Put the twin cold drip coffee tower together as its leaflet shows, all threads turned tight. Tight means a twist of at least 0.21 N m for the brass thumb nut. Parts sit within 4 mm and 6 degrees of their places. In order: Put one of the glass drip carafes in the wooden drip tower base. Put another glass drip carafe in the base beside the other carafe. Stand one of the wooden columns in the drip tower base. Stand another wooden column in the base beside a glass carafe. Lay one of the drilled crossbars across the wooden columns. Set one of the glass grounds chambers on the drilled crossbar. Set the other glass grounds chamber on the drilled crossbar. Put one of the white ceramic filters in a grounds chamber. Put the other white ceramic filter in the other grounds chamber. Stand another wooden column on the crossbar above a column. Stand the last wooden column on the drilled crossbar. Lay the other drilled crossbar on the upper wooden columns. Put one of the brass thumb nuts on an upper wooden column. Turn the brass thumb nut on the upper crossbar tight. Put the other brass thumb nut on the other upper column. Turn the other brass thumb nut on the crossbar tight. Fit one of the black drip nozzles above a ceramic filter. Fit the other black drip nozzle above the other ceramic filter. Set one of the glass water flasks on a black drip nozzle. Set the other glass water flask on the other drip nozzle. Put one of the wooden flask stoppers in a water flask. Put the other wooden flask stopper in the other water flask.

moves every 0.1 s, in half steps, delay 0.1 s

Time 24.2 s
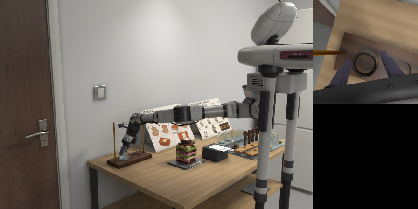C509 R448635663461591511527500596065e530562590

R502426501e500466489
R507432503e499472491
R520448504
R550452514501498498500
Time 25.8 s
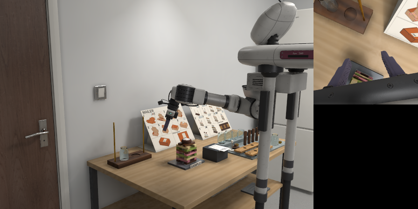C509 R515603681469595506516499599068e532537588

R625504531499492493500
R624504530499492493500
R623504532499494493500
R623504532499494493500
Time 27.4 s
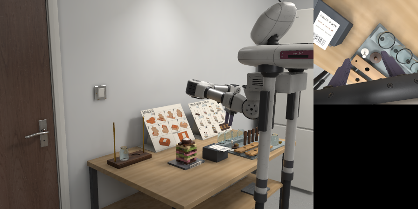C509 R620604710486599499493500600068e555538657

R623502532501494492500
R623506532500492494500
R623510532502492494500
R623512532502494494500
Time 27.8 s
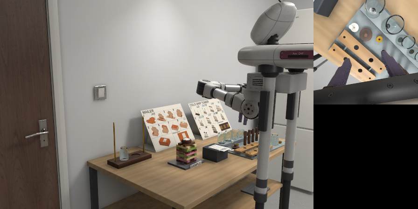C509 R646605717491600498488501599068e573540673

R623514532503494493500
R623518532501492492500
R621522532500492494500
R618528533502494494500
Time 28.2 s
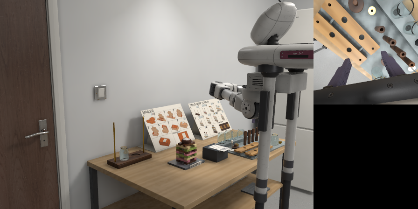C509 R672608724495600498483501598068e595544683

R617534532503494493500
R611542530503494493500
R601550528504494495500
R569548521503496497500
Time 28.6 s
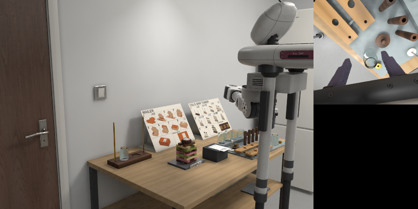C509 R697615730499600498478501597068e618550687

R536540512
R510522506
hold
R499500502
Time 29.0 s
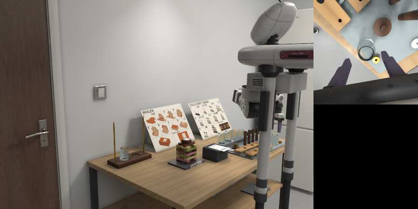C509 R707623733500600499476501597068e629555687

hold
R499502502
R499512502
R497526501500498500500
R497542501
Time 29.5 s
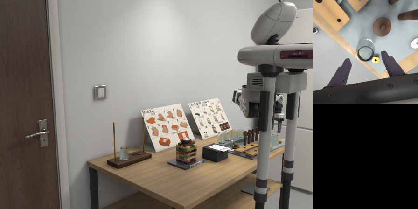C509 R707624733501600500476500597068e629556687

R499552502
R500554500
R501550498500500500460
R501540498500500500460
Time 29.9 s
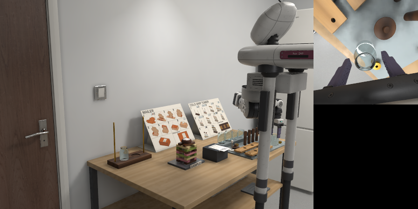C509 R706634734501600500475500597068e630561687

R500526500500500500460
R500512500
R500504500500500500460
R500502500500500500490
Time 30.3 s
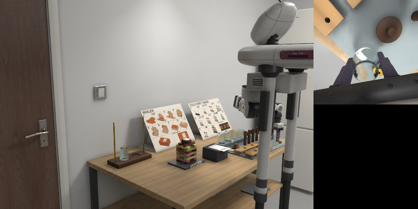C509 R706640733500600500475501597052e631564686

R500502500500500500490
R500502500500500500490
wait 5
R500490500
R498478499
R490470498
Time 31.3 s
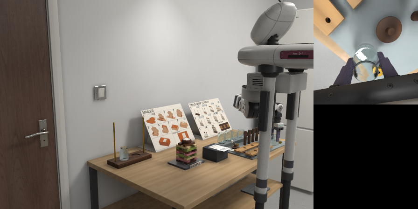C509 R706639733500600500475501597052e631564687

R477472493
R452466485
R427458477
R406456471
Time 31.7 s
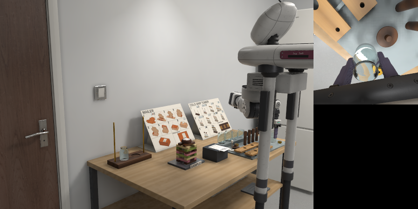C509 R699632731501600500475500597052e623560687

R397456467
R393458466
R392460467e388478474
R392462467
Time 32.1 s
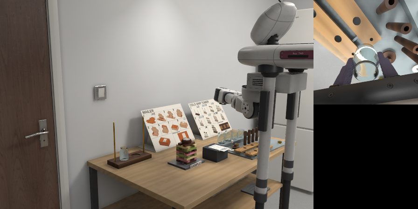C509 R678623724501600501475500597052e600553685

R392464467
R391466467
R389468466
R389472466
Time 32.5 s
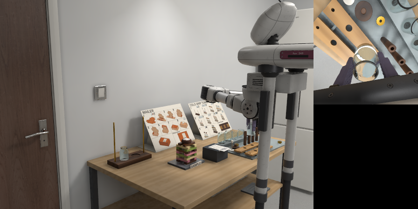C509 R656616717501600501475500597052e578548677

R388474468
R388476468
R388480468
R390482468
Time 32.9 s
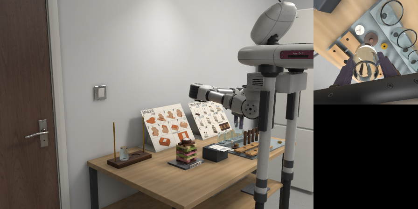C509 R632610710501600501475500597052e558544662

R390484468
R388484468
R388484468
R388484468e451502407
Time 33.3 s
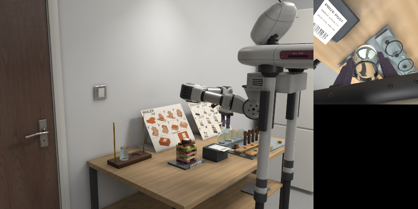C509 R608607703501600501475500597052e543542643

R388484468
R388484468
R388482468
R391480467
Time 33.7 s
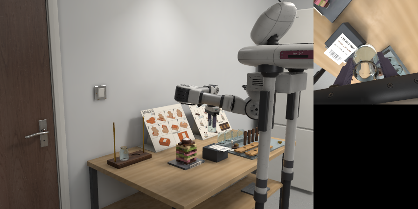C509 R585603696501600501475500597052e534542622

R391480467
R389480466
R389482466
R389484464
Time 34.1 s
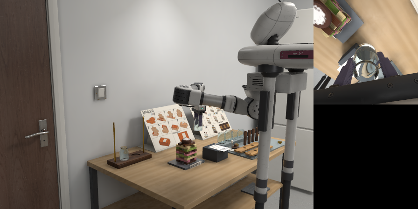C509 R561599688501600500475500597052e531541604

R390488462
R389492460
R390498458
R392504457
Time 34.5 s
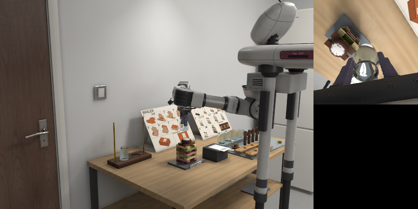C509 R538597679501600500475500597052e531541590

R393512455
R396520454
R397528452
R398536453
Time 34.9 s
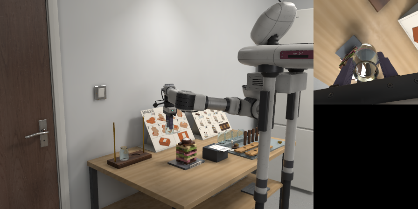C509 R515600669501600500475500597052e532544581

R402542454
R405548453499500502500
R406554456
R407560463
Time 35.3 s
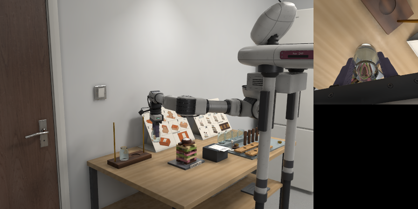C509 R495610659501600500475500597052e532549576

R410564472
R415566487
R424564506
R447550520
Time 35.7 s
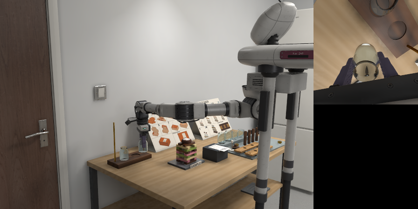C509 R476623653501600500475500597052e531557580

R471530525
R490512520
hold
hold
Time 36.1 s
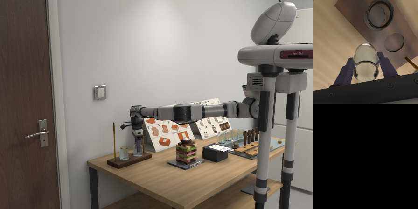C509 R471629657501600500475500597052e530561589

hold
R496500516
R493500534
R488504556
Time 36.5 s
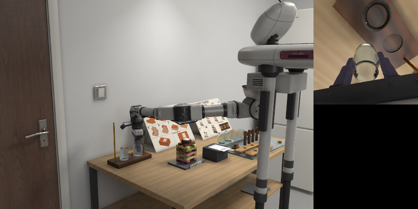C509 R470630659501600500475500597052e530561591

R485506569499500502500
R485510576
R485512569
R490520546
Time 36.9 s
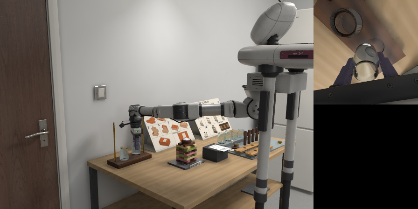C509 R467631673501600499475501597052e530562607

R495524522
R498520506
R499516502
R500514500
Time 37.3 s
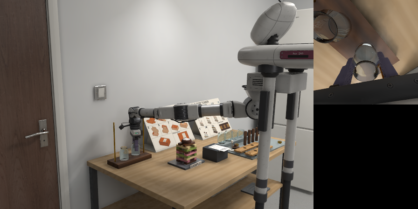C509 R466636678501600500475501597052e532565617

R500512500
R501508498
hold
hold
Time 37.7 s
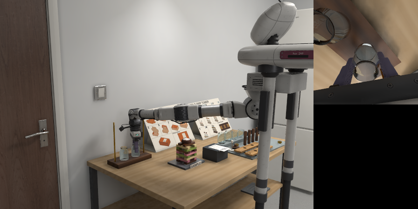C509 R466638678501600500475500597052e532566618

hold
R500500500500500500513
hold
hold
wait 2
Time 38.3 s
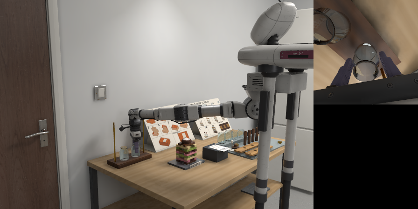C509 R466638677501600500475500597065e532566617

hold
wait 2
R500486500
R500466500
R498440499
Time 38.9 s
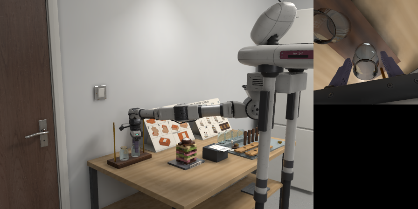C509 R466636678500600500475500597065e532566617

R500420500
R500404504500502500500
R501398509
R509398521499506504500
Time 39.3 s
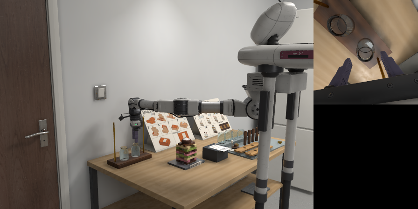C509 R466619678500600500476500597065e531558615

R523404535498510506500
R548428547499514508500
R574454551498516510500
R592478546498516510500
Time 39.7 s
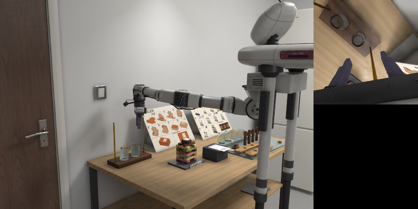C509 R473601686495600499483500599065e532547616

R600488540499516508469e497488471
R604498536501516509500e495496474
R608502533501516509500
R608502531501516509500
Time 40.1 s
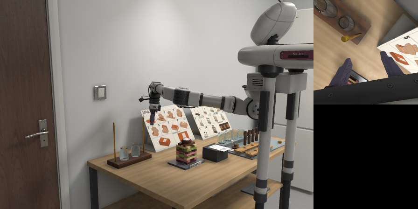C509 R494598695487599500495500600057e531544610

R607504528501516509500
R607504528501516509500
R609504529501516509500
R608500531501516509500
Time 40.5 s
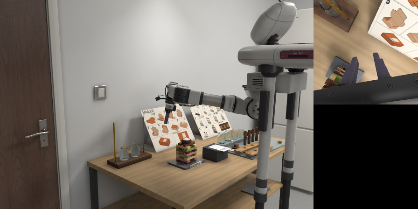C509 R517599701479598502507500600034e531541609

R608498531501516509500
R606496532501516509500
R605494534501516507500
R606488536503516508500
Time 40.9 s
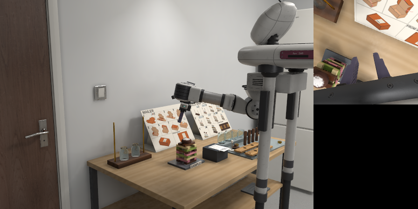C509 R539598708473596505519500598034e533538616

R606486536503516510500
R606486536503516510500
R604486536503516510500e530492566
R606492532503516508500
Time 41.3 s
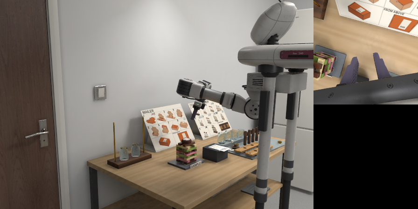C509 R562595717467594511530500595034e538534628

R609498529503516508500
R609504524505516509500
R608510520505516509500
R608518516505516509500
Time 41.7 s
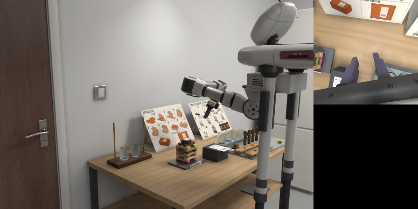C509 R585595723462591518541499591034e546533643

R610522512505516509500
R610524510505516509500
R608528509505516509500
R607530507505516509500
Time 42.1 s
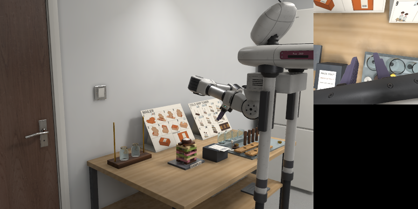C509 R608600726459587525551499586034e557533658

R608530505506516507500
R607532507506516507500
R607534507506516507500e581526556
R608536505506518507500e585530551
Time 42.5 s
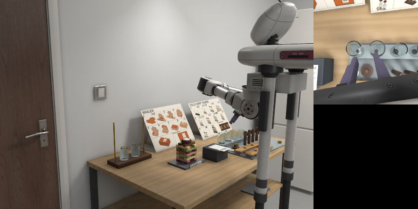C509 R631607727457584534561499579034e572535671

R606536504506516507500
R602538504506516507500
R591536504507514505500
R568530504
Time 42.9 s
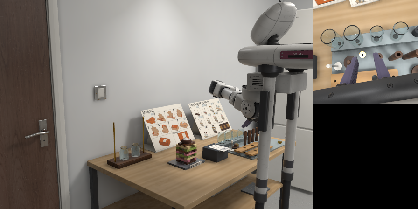C509 R653614728457580542570500572034e591541682

R542522504502504501500
R518510503
hold
R500500500
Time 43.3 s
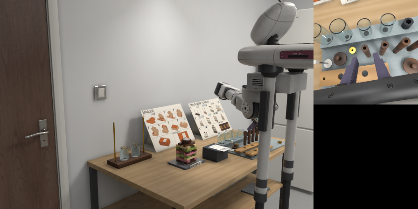C509 R660618729457579544572500570034e601545685

hold
R499502502
R493508506
R489518511
R484528517
R480536522
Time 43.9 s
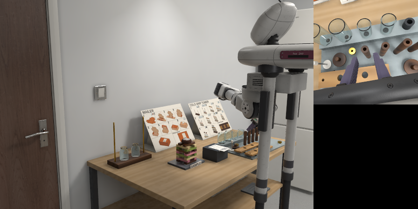C509 R659620730458579544572499570034e600546685

R478538523
R481536520
R485528516
R489518511
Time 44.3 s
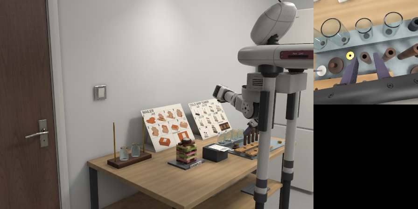C509 R655628735458579544572499570034e599549685

R496508505
R499504502
hold
R500500500500498500466
